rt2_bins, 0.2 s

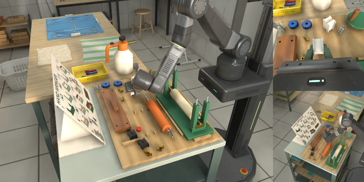R 604 -53 56, 0 -72 -70, -100 0 1, 31. Base. Camera 873 911 741, -24 -79 -57, -95 30 -2

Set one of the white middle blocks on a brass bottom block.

0 125 130 147 142 129 143 255 128 128 128
